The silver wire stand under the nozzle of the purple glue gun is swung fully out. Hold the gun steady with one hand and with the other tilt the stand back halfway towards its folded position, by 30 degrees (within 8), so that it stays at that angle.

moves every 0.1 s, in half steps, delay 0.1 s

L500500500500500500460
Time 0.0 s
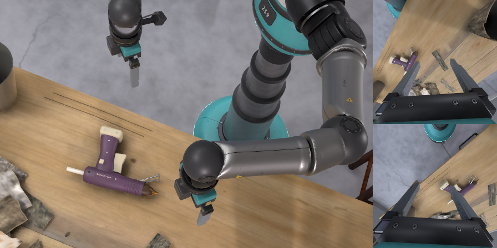C565 R485798423500600501539501408080e493747488 L523778334499600500540500408080e588730350

R495506493497494502500 L495508511500498500460
R490516485493488505500 L488520525500496500460
R484528477491480509500 L481534538500494500460
R481536469488472511500 L473546548500492500460
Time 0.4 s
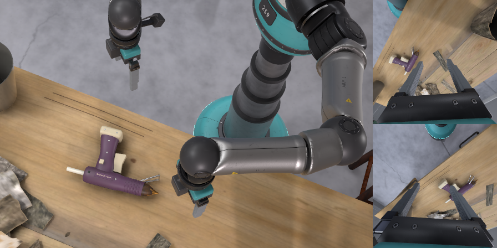C565 R483801420496600496547499412080e493749488 L520782339499600500543500410053e587731350

R480540468486470512500 L472556554500492500460
R479542471485470513500 L472558554500492500460
R480544472485470513500 L476560549500490500465
R483546473485468513500 L476566546501490502500e476508505
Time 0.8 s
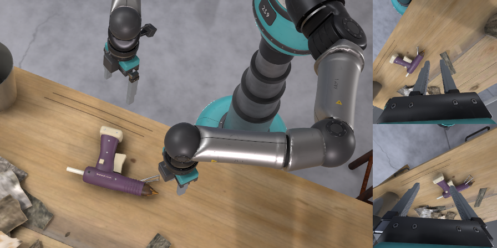C565 R479811413489598484567495426080e493755489 L514795350500600499549499413017e582734350

R486546473485468513500 L478568542501492502500e473514504
R485548476485468513500 L482570540500490500500e469520505
R488548479485470513500 L483572534500490500500e472522505
R489550481484470512500 L483574532501492502500e472524505
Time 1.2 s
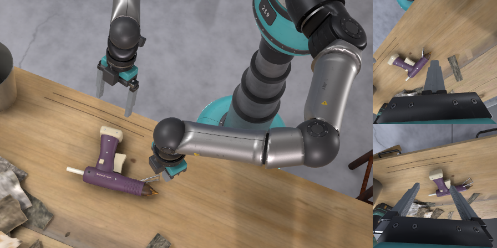C565 R476822408486594470584495445080e493762492 L509811359500600499555500417000e575738351

R491550484485470510500 L487576526501492502500e472528505
R492550486486470512500 L489578523500490500500e473530507
R494548487486472512500 L493574517500490500500e476528507
R496540491488476511500 L493562515501494502500
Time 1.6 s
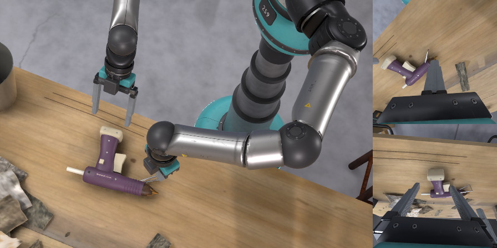C565 R474833404487589457594498466080e494770495 L507828364500600500561500421000e569744353

R498528494491482509500 L496544508501496502500
R500516497495490503500 L498524504
L498510501500498500500
hold
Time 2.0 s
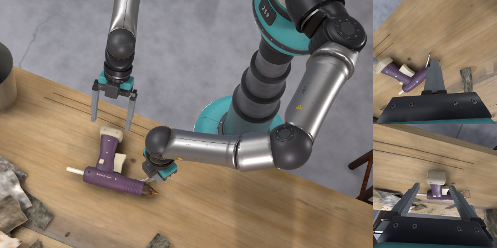C565 R474837403488587452597500475080e494773497 L506835365500600500563500422000e567747354

hold
R499502498
R499508496
R500516493
R499528488
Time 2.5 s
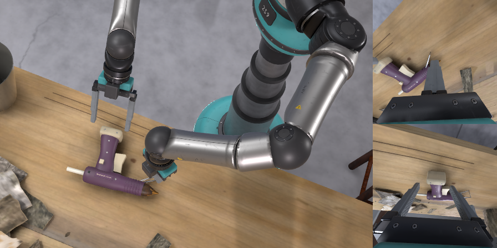C565 R474838403488587452597500475080e495774496 L506835366500600500563500422000e567748354

R498536487
R499540488
R497536490
R499530491
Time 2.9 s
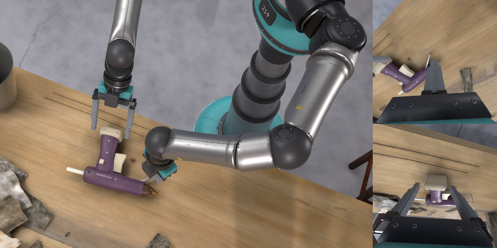C565 R474846400488587453597500475080e497778492 L506835365500600500563500422000e567747354

R498522494
hold
hold
R500500500
